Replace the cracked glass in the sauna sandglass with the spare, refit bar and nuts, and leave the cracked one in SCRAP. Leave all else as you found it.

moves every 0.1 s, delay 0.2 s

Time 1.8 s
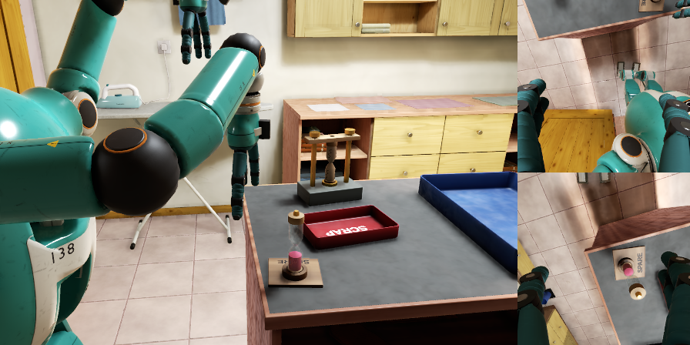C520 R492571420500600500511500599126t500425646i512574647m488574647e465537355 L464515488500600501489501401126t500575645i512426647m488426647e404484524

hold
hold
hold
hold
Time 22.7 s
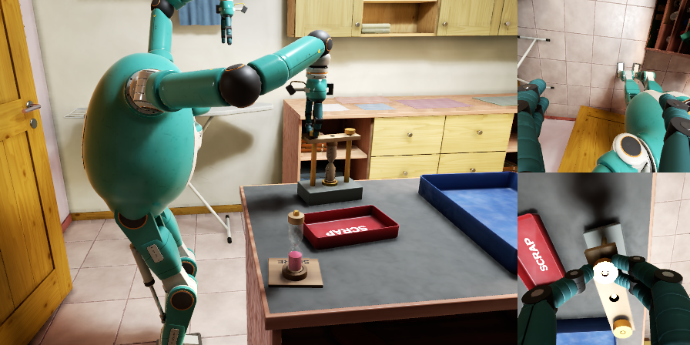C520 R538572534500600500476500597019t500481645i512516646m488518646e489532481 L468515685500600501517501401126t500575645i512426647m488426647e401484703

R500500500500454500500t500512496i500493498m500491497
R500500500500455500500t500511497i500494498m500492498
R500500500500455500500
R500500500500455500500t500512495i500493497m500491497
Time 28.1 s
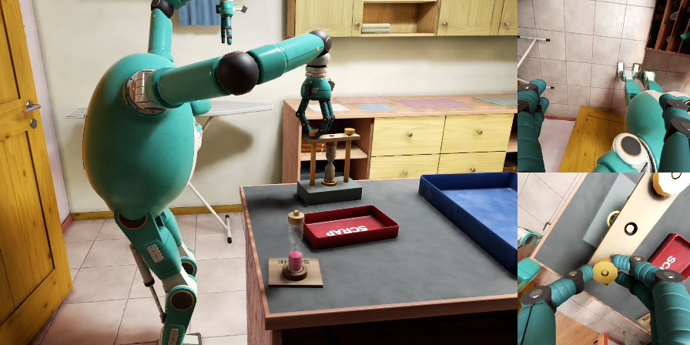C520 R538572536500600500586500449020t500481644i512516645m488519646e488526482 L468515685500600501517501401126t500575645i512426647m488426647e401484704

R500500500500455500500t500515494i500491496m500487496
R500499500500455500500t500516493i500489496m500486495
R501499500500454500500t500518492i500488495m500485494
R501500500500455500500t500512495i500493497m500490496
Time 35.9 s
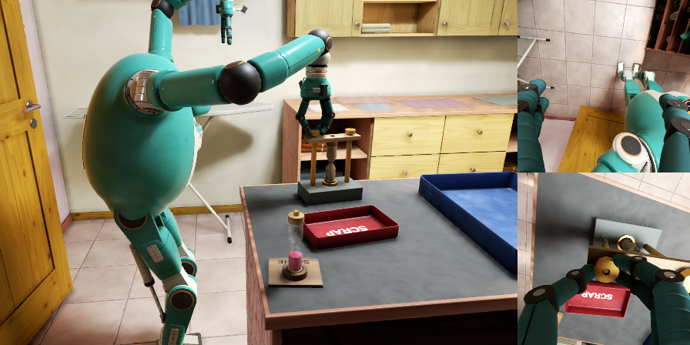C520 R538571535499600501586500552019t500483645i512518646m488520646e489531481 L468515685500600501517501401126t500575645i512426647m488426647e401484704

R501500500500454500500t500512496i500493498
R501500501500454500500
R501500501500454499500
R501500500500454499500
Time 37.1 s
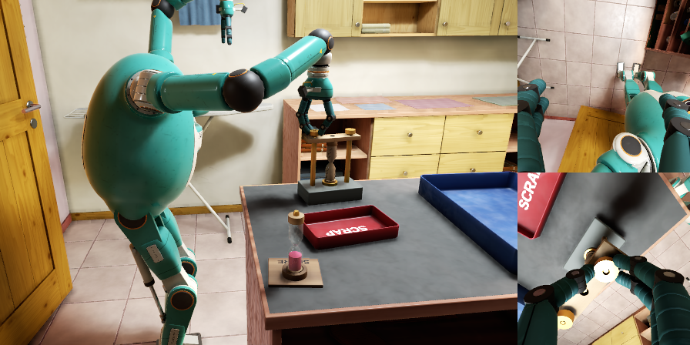C520 R539571535500600501416499554020t500482645i512518646m488520647e491535483 L468515685500600501517501401126t500575645i512426647m488426647e401484704

R499498501500454500500
R499498501500455500500
R499497501501455500500
R499497500501467500500
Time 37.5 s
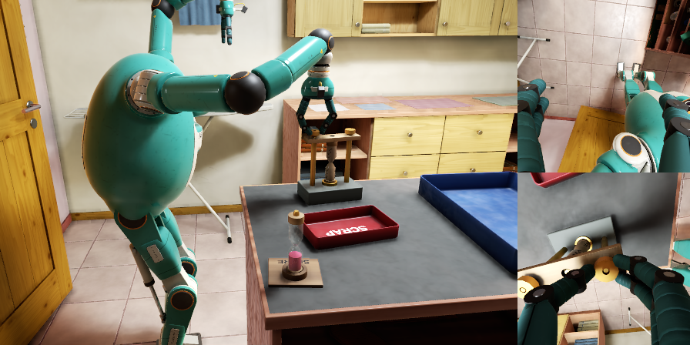C520 R539571535499600500401499489020t500482645i512518646m488521647e491536483 L468515685500600501517501401126t500575645i512426647m488426647e401484704

R499498500500486500500
Rt500510496
hold
Ri500495498m500493497
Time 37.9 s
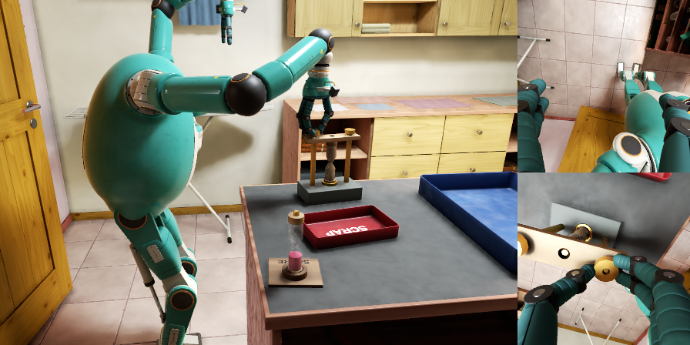C520 R539571536499600500416499446020t500482645i512518646m488521647e492537484 L468515685500600501517501401126t500575645i512426647m488426647e401484704

R500497500e498495499
Re498492499
hold
Rt500511496i500493498m500491497
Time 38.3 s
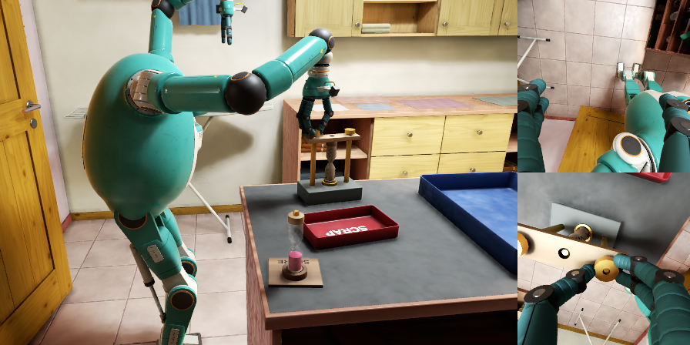C520 R539571536499600500416499446020t500482645i512519646m488521647e491536484 L468515685500600501517501401126t500575645i512426647m488426647e401484704

Ri500492497
Rm500490497
Rt500510496i500493497m500491497
R499497500500500499500t500505498i500497499m500496499
R499499500500501499500t500499500i500501500m500501500e497495498
R499499500500503499500t500498500i500502500m500502500e497492499
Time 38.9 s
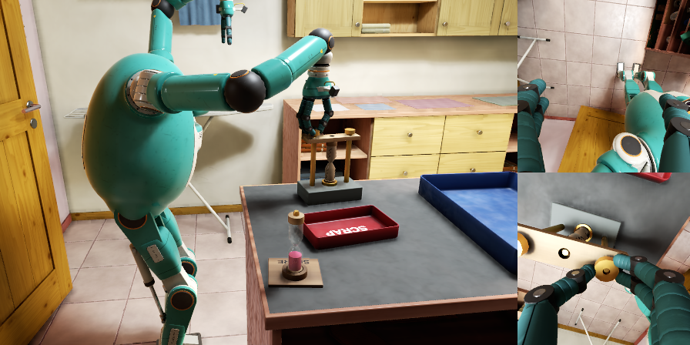C520 R539571536499600500416500446020t500482645i512519646m488521647e491535483 L468515685500600501517501401126t500575645i512426647m488426647e401484704

R500499500500505500500t500497500i500503500m500503500e498492499
R500501500500519500500t500497500i500504500m500504500e500496500
R500502500500540500500t500495500m500503500e498492499
R500499500500552500500m500501500e497488499
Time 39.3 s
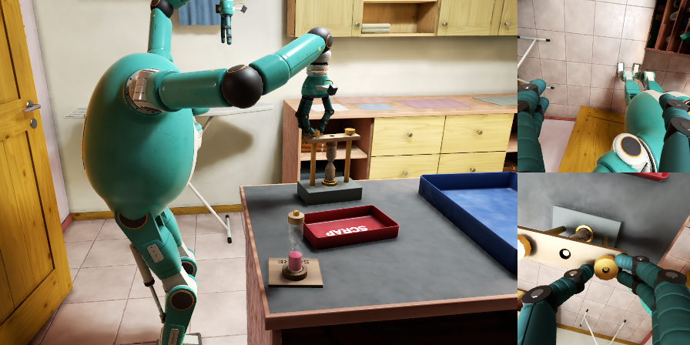C520 R539571536500600500409500458027t500479645i512522647m488524647e490533483 L468515686500600501517501401126t500575645i512426647m488426647e401484704

R500500499500556500500
R499501499500557501500
R500499499500556500500t500499500e498495499
R500500499500556500500m500499500
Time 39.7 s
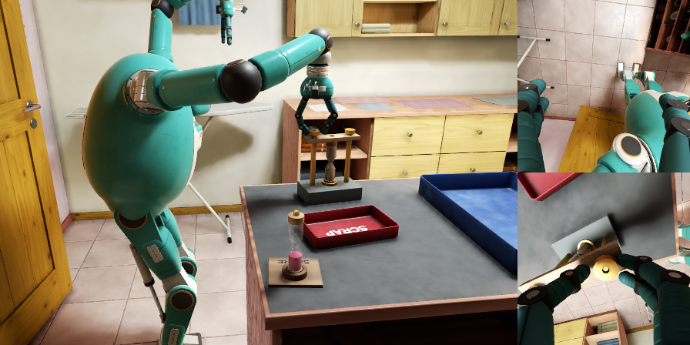C520 R539571535500600500403500526032t500475646i512524647m488525647e489530482 L468515686500600501517501401126t500575645i512426647m488426647e401484704

R499500499500556500500
R499500500500556500500
R499500500500557500500e499496500
R500500500500556500500
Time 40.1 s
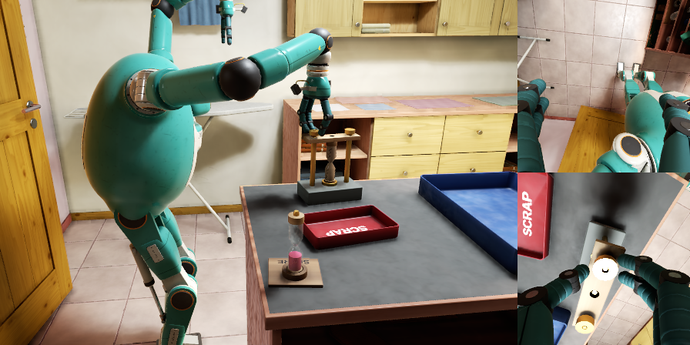C520 R539570535500600499463500593033t500475646i512524647m488525647e489528482 L468515685500600501517501401126t500575645i512426647m488426647e401484704

R499499500500556500500
R499500500500539500500
R500500500500518500500
hold
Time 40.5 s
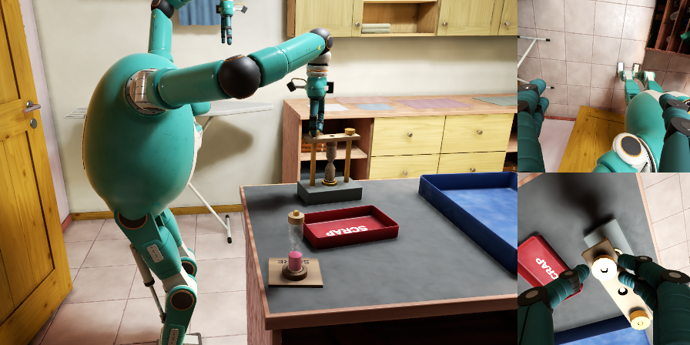C520 R538570535499600499531501595032t500474646i512524647m488525647e488527482 L468515686500600501517501401126t500575645i512426647m488426647e401484704

hold
Rt500502500i500498500m500497500
R499500500500499499500t500505500i500495500m500494500
R498500499501498499500t500505500
R499501499501496499500t500505500i500495500m500495500
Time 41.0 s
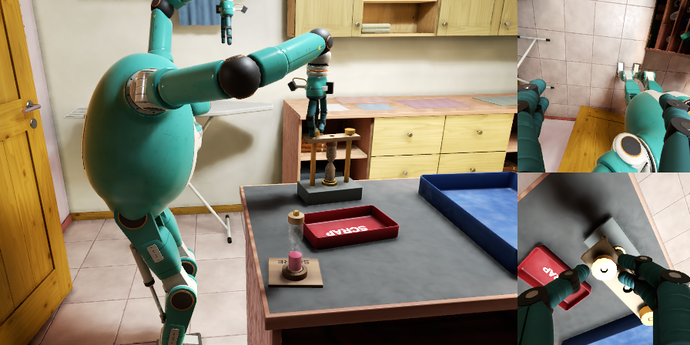C520 R538571535500600499538501592031t500475646i512523647m488523647e488527482 L468515685500600501517501401126t500575645i512426647m488426647e401484704

R500501500500492500500t500504499i500497499m500496499
R500500500500488500500t500510496i500492497m500491497
R500500500500484500500t500515493i500488495m500487495
R500500500500479500500t500514494i500489496m500489495
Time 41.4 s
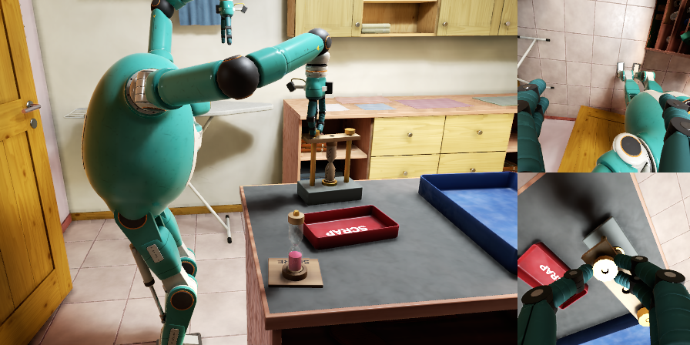C520 R538571535501600500532500595022t500480646i512520647m488519647e488527481 L468515685500600501517501401126t500575645i512426647m488426647e401484704

R500499501500474500500t500514495i500489497m500487496
R500499501500467500500t500516494i500488496m500487495
R500499501500460500500
R499499501500456500500m500487496
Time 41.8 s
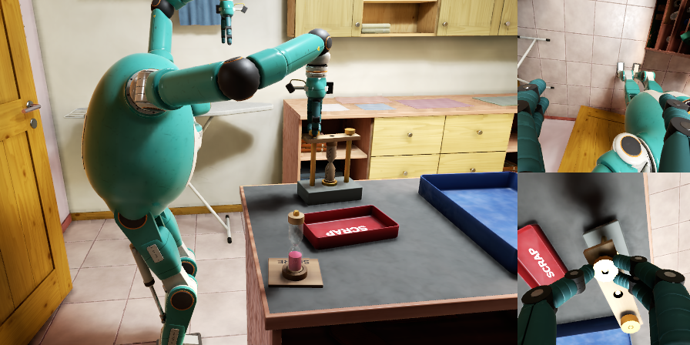C520 R538571535500600500503499600019t500481645i512518646m488518646e488528481 L468515685500600501517501401126t500575645i512426647m488426647e401484704

R499500500500455500500
R500499500500455500500t500515494i500490497m500489496
R500499500500454500500
R499499500499455500500t500513495i500491497m500489496
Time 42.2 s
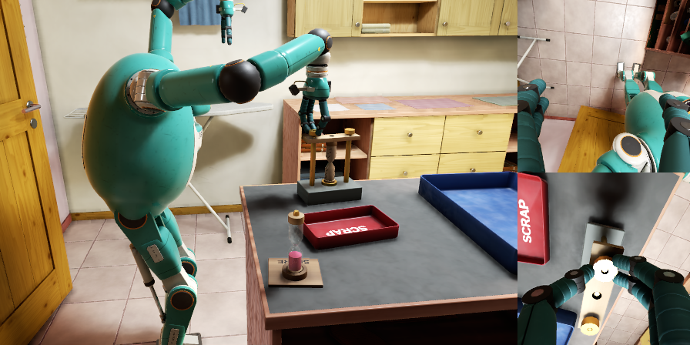C520 R538571535500600501444499583019t500481645i512517646m488517646e488530481 L468515685500600501517501401126t500575645i512426647m488426647e401484704

R499498500499454500500
R499498501500454500500t500512495m500490496
R499497500500455500500
R499497500500455500500m500490497
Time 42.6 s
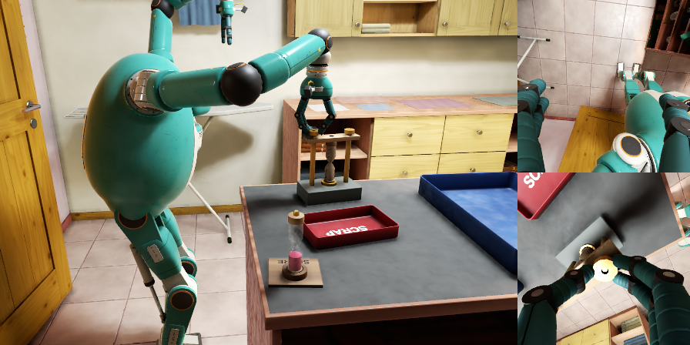C520 R538571535499600500403499522019t500481645i512518646m488517646e490532482 L468515686500600501517501401126t500575645i512426647m488426647e401484704

R499497500501454500500t500513495
R499497501501459500500
R499497500500475500500
R500497500500491500500
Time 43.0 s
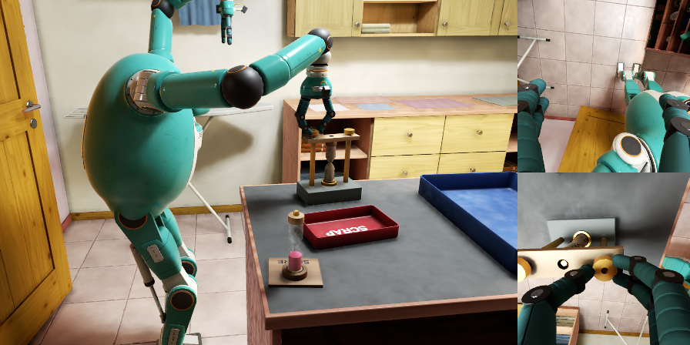C520 R538570535499600501409499458019t500481645i512518646m488517647e490533482 L468515685500600501517501401126t500575645i512426647m488426647e401484704

hold
Rt500512496i500492498
hold
Rt500511496m500491496
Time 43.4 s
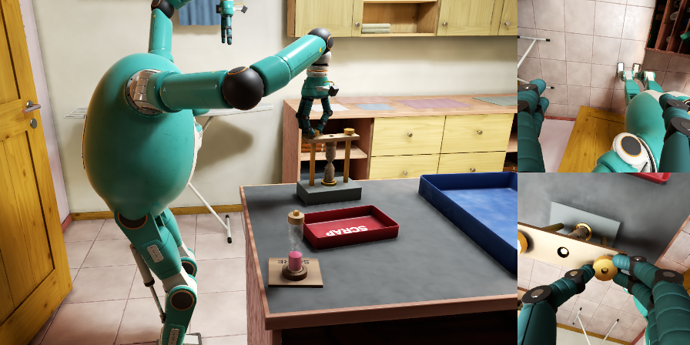C520 R538570535499600501417499445020t500481645i512518647m488518647e490534483 L468515685500600501517501401126t500575645i512426647m488426647e401484704

Rt500510496i500493497
Rt500509497m500492497
Rt500508497i500494498m500493498
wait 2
R500500500499501499500t500506498i500496499m500495498
R501501500499502498500t500502499i500499499m500498499
R501501500500503499500t500499500i500501500m500501500
R501501499500508500500t500497500i500502500m500502500
R501501499500526500500t500496500i500503500m500503500e498491499
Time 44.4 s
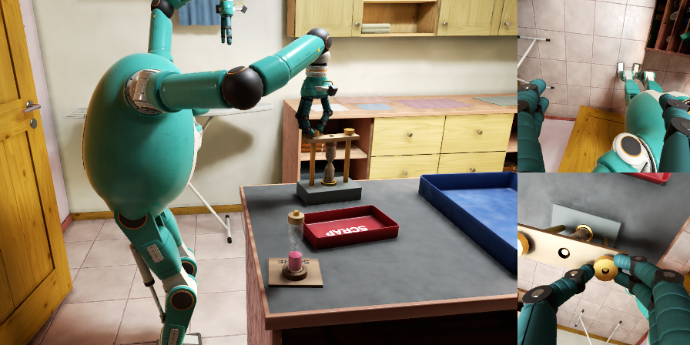C520 R538570535501600500415501447022t500480645i512520647m488519647e490534482 L468515686500600501517501401126t500575645i512426647m488426647e401484704

R501501499500545500500t500495500i500504500m500505500e497487499
R500500500500554500500i500505500m500504499
R499499500500557500500i500503500
R499500499500557500500m500501500e498496499
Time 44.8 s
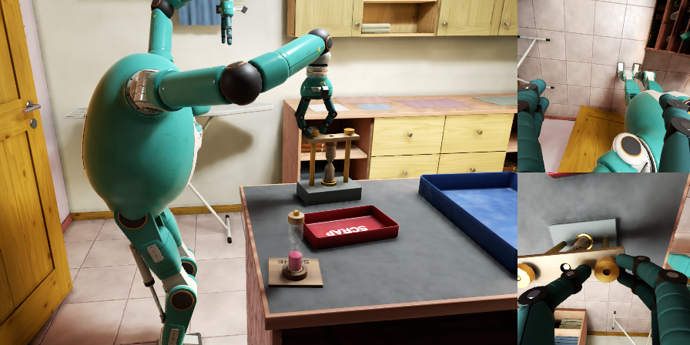C520 R539571535501600500401501490030t500476645i512523647m488523647e489531482 L468515685500600501517501401126t500575645i512426647m488426647e401484704

R500500499500556500500
R500500500500556500500
R499500500500557500500
R499499499500556500500e497495498
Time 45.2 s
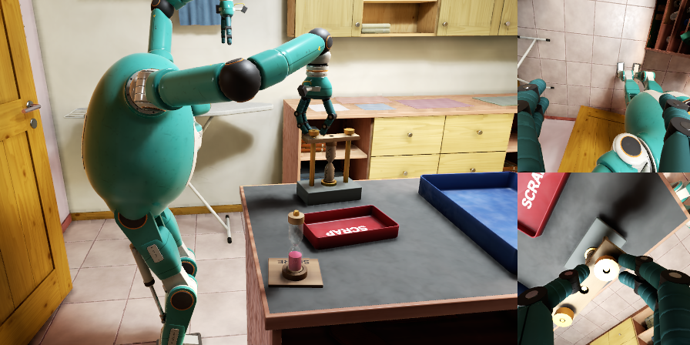C520 R538571535500600499433500574033t500475645i512525647m488525647e489529482 L468515685500600501517501401126t500575645i512426647m488426647e401484703

R499500499500556500500
R499500500500557500500
R499499500500553500500
R500499500500533499500
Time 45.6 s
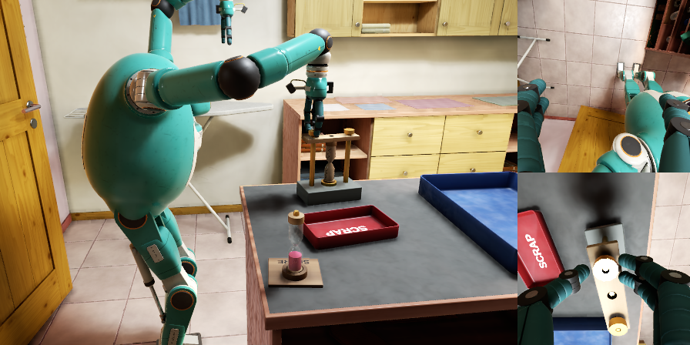C520 R538571535499600499510501600033t500475645i512525647m488525647e488528482 L468515685500600501517501401126t500575645i512426647m488426647e401484704

R500500500500513499500
hold
hold
Rt500504500i500495500m500495500
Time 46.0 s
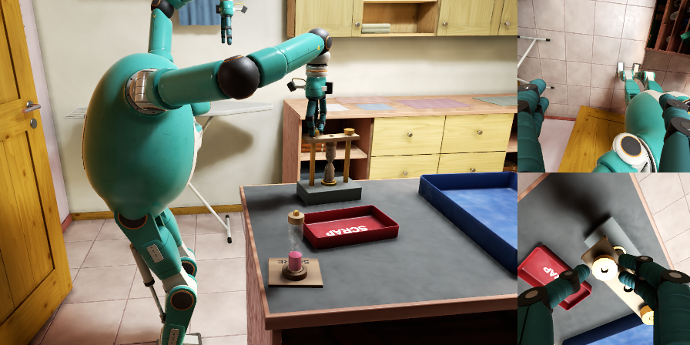C520 R538571535500600499539501592033t500475645i512525647m488525647e488527481 L468515685500600501517501401126t500575645i512426647m488426647e401484704

R499501500501498500500t500505500m500494500
R499501500501497500500i500495500m500494500
R499501500500495500500t500504500i500495500m500495500
R500500500500491500500t500505498i500495498m500495498
R500500500500487500500t500511496i500491497m500492497
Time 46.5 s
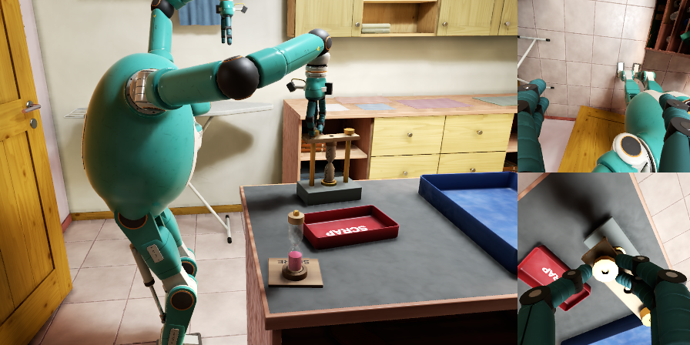C520 R538571534500600500536500593024t500479645i512521647m488520647e488528481 L468515685500600501517501401126t500575645i512426647m488426647e401484704

R500500500500483500500i500490496m500492496
R500499500500478500500t500511496i500490497m500491497
R500499500500472500500t500511496i500490497
R500499500500465500500t500512496i500490497m500491497
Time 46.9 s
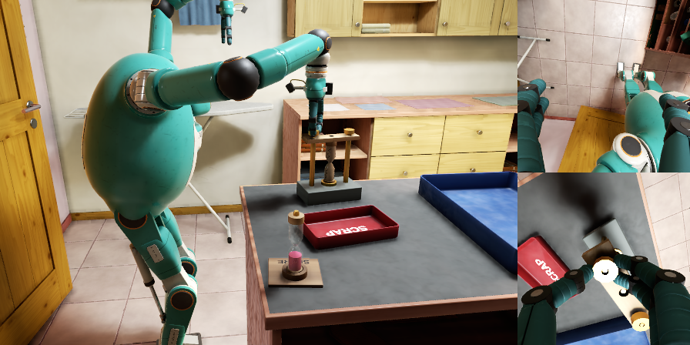C520 R538571535500600500520500598020t500481645i512519646m488518646e488528481 L468515686500600501517501401126t500575645i512426647m488426647e401484704

R500499500500459500500
R499499501500456500500
R499499501500454500500
R499499501500454500500t500514495i500489497m500490497
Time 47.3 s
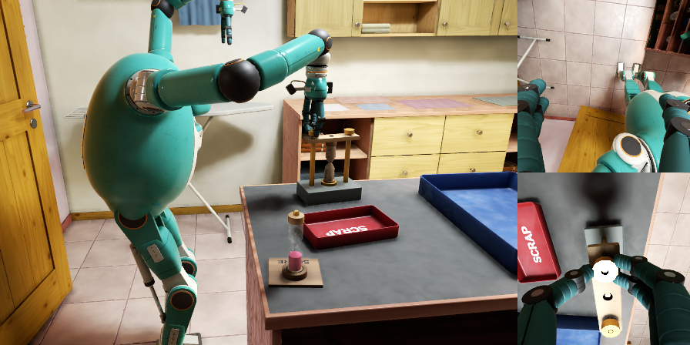C520 R538571535500600500471500596019t500481645i512519646m488517646e488530481 L468515685500600501517501401126t500575645i512426647m488426647e401484704

R500499500500454500500
R500499501500455500500
R500498501500455500500t500513495
R499498500500455500500
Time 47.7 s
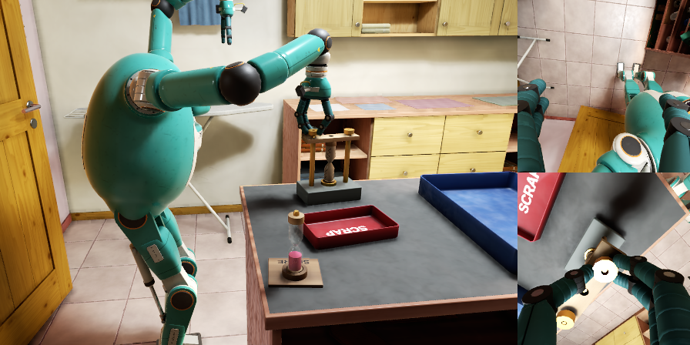C520 R538571535500600500417500556019t500481645i512518646m488517646e489531482 L468515685500600501517501401126t500575645i512426647m488426647e401484704

R499499500500454500500t500511496i500490497m500492497
R499499500500454500500i500491497
R499499500500455500500t500511496
R499498500500463500500i500492497m500493498
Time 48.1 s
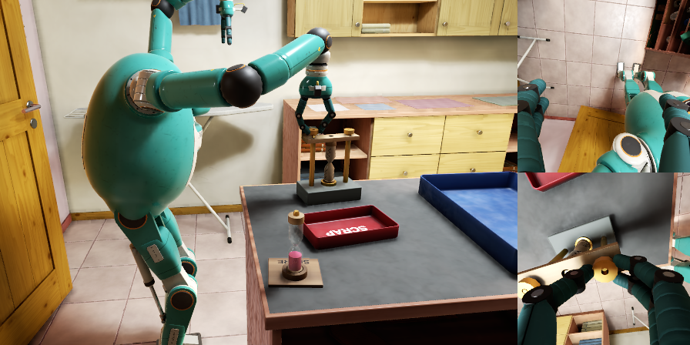C520 R538570535500600500400500492019t500481645i512518647m488517646e489533482 L468515685500600501517501401126t500575645i512426647m488426647e401484704

R499499500500481500500
Rt500511496
hold
hold
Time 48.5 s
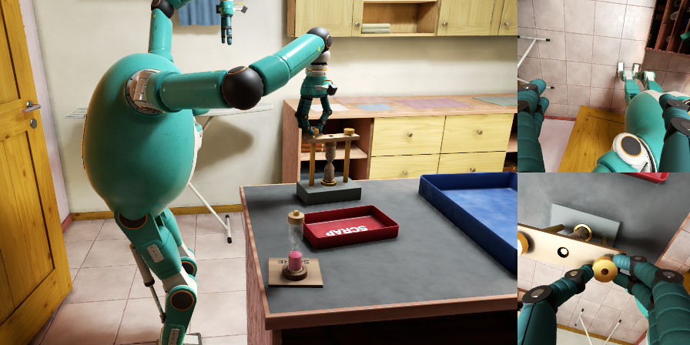C520 R538570535500600500416500445020t500481645i512518646m488517646e490534482 L468515686500600501517501401126t500575645i512426647m488426647e401484704

R499493500500500500500e498489500
R499486500500501500500e497484500
R494481497500509500500e494485497
R486484492500519500500
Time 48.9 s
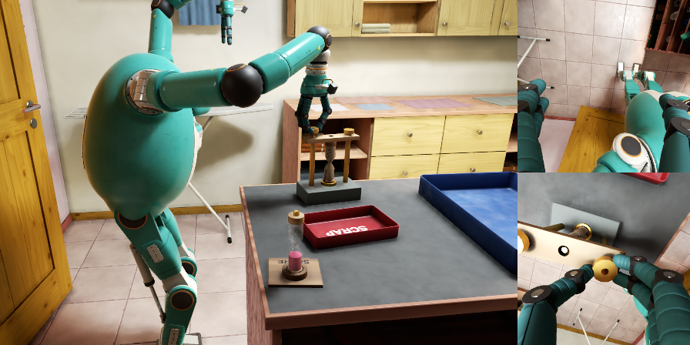C520 R537567535500600500416500445019t500481645i512518646m488517646e489530482 L468515685500600501517501401126t500575645i512426647m488426647e401484703

R472492484500533500500
R460505478500544500500
R460524479500550500500
R469540484500552500500
